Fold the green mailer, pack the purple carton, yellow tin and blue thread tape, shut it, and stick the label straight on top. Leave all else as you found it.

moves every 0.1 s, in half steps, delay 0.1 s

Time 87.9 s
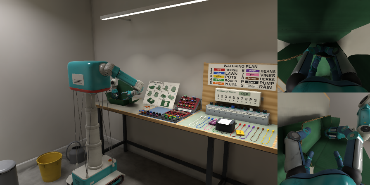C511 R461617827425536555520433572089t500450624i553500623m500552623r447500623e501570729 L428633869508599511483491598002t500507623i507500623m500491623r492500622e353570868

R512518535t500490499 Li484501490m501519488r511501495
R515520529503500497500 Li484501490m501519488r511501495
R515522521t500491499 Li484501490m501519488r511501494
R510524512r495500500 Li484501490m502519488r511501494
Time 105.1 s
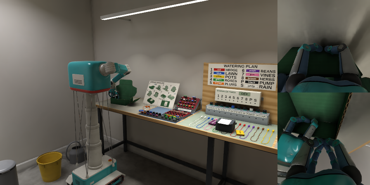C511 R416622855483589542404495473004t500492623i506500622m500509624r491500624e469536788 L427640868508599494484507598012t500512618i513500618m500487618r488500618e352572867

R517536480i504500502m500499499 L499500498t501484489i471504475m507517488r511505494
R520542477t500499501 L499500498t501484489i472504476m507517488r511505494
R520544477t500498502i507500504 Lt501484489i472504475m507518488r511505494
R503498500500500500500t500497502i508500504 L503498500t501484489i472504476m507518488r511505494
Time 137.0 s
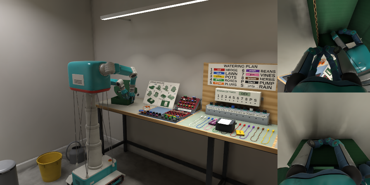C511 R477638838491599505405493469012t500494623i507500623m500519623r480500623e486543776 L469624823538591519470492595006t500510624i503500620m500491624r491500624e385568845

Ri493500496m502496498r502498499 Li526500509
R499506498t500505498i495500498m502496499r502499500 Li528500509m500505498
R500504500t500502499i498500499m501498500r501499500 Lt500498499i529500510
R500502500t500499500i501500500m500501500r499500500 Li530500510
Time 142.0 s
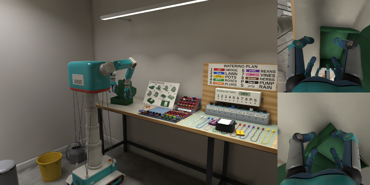C511 R467623828500600500413500549056t500465623i535500622m500535623r465500622e485518778 L425606845500600500468499595069t500541623i541500623m500458623r458500623e359561871

R499486496r500500502e502488496 L410474543500482500500e412484536
R497464497 L397470549500480500500e393464542
R492444491500496500500i500500499r501500500 L396470545498480501500e391462533
R479440473500484500500r500500499 L397470543498480501500
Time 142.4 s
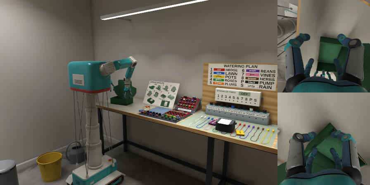C511 R467620827500600500413500549056t500465623i535500625m500535623r465500624e485514778 L409602854500600501457499590093t500554623i554500623m500447623r447500623e342557878

R468444456500474500500 L402472542500482500500
R463444450500470500500 L416476538500484500500
R464448452500470500500 L438482527501488502500
R472460461500476500500e497458484 L471490512501494502500
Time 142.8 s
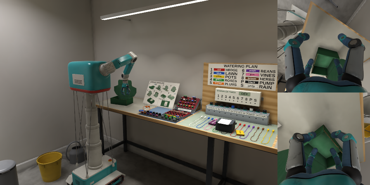C511 R462608819500600500406500534056t500465623i534500623m500535623r465500623e486502774 L388596863500600500445500583095t500554623i555500623m500446623r446500623e319550881

R479470473500482500500e494468490 L493494504
R490484488e498484494
R497494497e502500499
Re500502500
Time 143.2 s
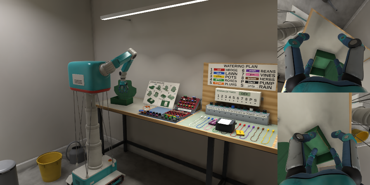C511 R457602814500600500402500521056t500465623i534500623m500535623r465500623e485495771 L385595865500600500443499582095t500554623i555500623m500446623r446500623e315548881

hold
L499498498
B500500499
B500500495
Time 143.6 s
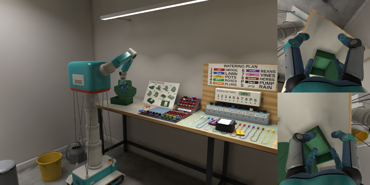C511 R457602814500600500402500521056t500465623i534500623m500535623r465500623e485495771 L385595865499600500443499582095t500554623i555500623m500446623r446500623e315548881

B499500488
B498500479
B497499471
R499496496 L500496497 B497498465
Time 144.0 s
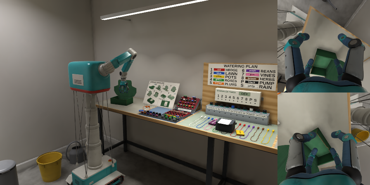C511 R459602810500600500403500525056t500465623i534500623m500535623r465500623e485495768 L388595864499600500446499584095t500554623i555500623m500446623r446500623e318549883

L502498499 B496497459
B495496453
B495495445
R499498498 B495493438
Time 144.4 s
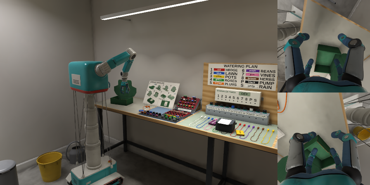C511 R463601799500600500407500536056t500465623i534500623m500535623r465500623e483495755 L399595862500600500457499590095t500554623i555500623m500446623r446500623e331549888

L502498499 B494492432
R502498499 B493490426
B493488421
L500498500 B494486415
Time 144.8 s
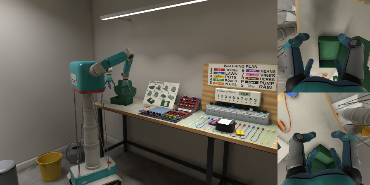C511 R466601783500600500415500553056t500465623i534500623m500535623r465500623e479495736 L415595855500600501474499596095t500554623i555500623m500446623r446500623e352549894

B495484409
R502500499 B495482406
L502498499 B495480404
B496477404
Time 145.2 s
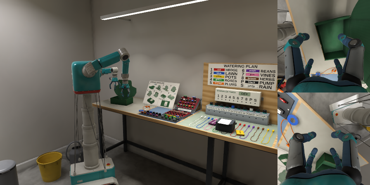C511 R467602761500600500429500571056t500465623i534500623m500535623r465500623e469495713 L434595844500600501497499600095t500554623i555500623m500446623r446500623e381549895

B496475404
R502498499 B496473407
B495470409
B495467415
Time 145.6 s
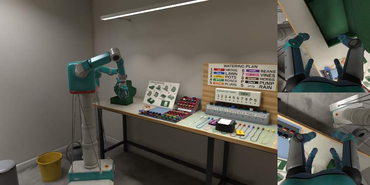C511 R463602737500600500450500587056t500465623i534500623m500535623r465500623e452495691 L453595826500600501522499597095t500554623i555500623m500446623r446500623e414549890

L498498501 B495465416
B495463418
B496460426
B496458433
